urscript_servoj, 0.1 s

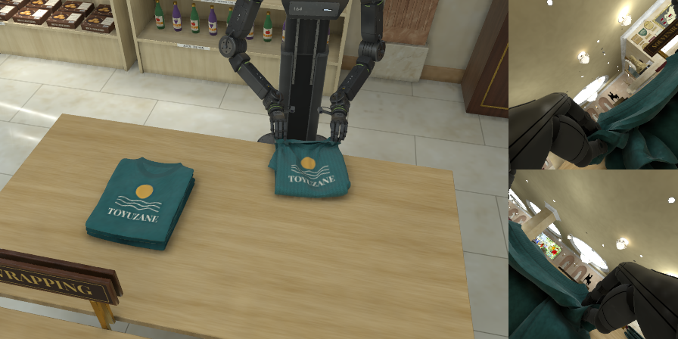R joints 7 26 -52 84 -89 -40 119, 507 -103 843, 76 11 -64, 64 10 77, 0, tips 12 29 104, 18 41 105, 3 37 105, -11 38 102, -23 40 92. L joints -3 14 -34 84 -106 -28 121, 505 92 843, 76 -10 -64, -64 8 -77, 1, tips 13 -26 104, 18 -40 105, 4 -39 106, -11 -39 102, -23 -39 92. Torso joints 835. Base. Camera 1880 -177 2055, -70 -2 -71, -4 100 1
servoj([0.1136, 0.4518, -0.9067, 1.4734, -1.5620, -0.6933, 2.0851]) # right
rq_move(255) # right
set_thumb([0.012, 0.029, 0.104]) # right
set_index([0.018, 0.041, 0.105]) # right
set_middle([0.003, 0.037, 0.105]) # right
set_ring([-0.011, 0.038, 0.102]) # right
set_little([-0.023, 0.040, 0.092]) # right
servoj([-0.0528, 0.2519, -0.5964, 1.4659, -1.8428, -0.4934, 2.1057]) # left
rq_move(253) # left
set_thumb([0.013, -0.026, 0.104]) # left
set_index([0.018, -0.040, 0.105]) # left
set_middle([0.004, -0.039, 0.106]) # left
set_ring([-0.011, -0.039, 0.102]) # left
set_little([-0.023, -0.039, 0.092]) # left
set_torso([0.835])
set_base([0.000, 0.000, 0.0000])

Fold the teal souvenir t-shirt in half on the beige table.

servoj([0.1111, 0.4535, -0.9065, 1.4772, -1.5612, -0.6939, 2.0833]) # right
set_thumb([0.016, 0.057, 0.090]) # right
set_index([0.015, 0.025, 0.097]) # right
set_middle([0.004, 0.032, 0.101]) # right
set_ring([-0.011, 0.041, 0.103]) # right
set_little([-0.024, 0.043, 0.093]) # right
servoj([-0.0586, 0.2494, -0.5914, 1.4728, -1.8387, -0.4885, 2.0873]) # left
rq_move(255) # left
set_thumb([0.016, -0.054, 0.091]) # left
set_index([0.015, -0.024, 0.097]) # left
set_middle([0.004, -0.032, 0.101]) # left
set_ring([-0.011, -0.041, 0.103]) # left
set_little([-0.024, -0.042, 0.093]) # left
set_base([0.000, 0.000, 0.0001])
